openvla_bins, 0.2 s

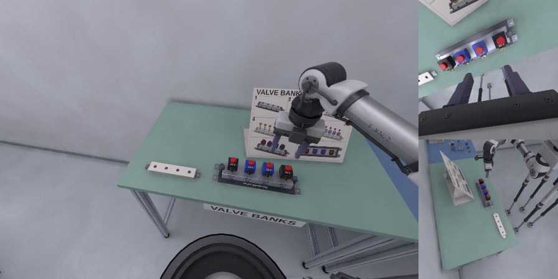R 232 33 512, 0 69 72, 93 26 -24, 60. Base. Camera 614, 0 -69 -72

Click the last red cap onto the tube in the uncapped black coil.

done
